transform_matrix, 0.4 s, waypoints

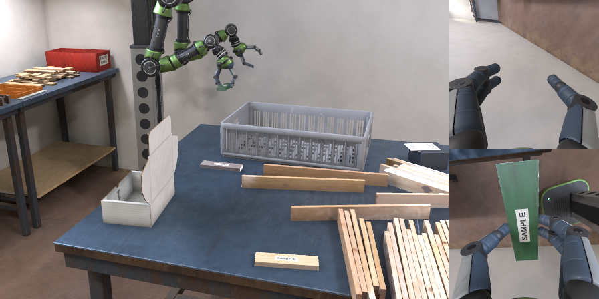R 359 -239 177, 2 -6 -100, -98 19 -3, 42, tips 0 -30 146, 12 29 146, -12 28 146. L 499 271 229, 85 2 -53, -53 5 -85, 78, tips 0 48 145, 12 -47 147, -12 -47 147. Base. Camera 601 -2711 717, -9 94 -34, 100 10 -1
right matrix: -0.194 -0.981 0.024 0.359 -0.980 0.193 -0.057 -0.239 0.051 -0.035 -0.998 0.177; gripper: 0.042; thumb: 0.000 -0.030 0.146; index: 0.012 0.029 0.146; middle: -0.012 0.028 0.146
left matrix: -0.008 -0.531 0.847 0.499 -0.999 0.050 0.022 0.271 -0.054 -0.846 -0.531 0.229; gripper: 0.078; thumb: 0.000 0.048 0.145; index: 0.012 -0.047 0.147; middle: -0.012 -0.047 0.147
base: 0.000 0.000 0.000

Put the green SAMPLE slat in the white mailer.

right matrix: -0.194 -0.981 0.026 0.358 -0.980 0.193 -0.055 -0.240 0.049 -0.036 -0.998 0.178; gripper: 0.027; thumb: 0.000 -0.018 0.143; index: 0.012 0.017 0.144; middle: -0.012 0.017 0.144
left matrix: -0.008 -0.530 0.848 0.497 -0.998 0.051 0.023 0.270 -0.056 -0.847 -0.529 0.230; thumb: 0.000 0.048 0.146
base: -0.007 -0.034 0.000
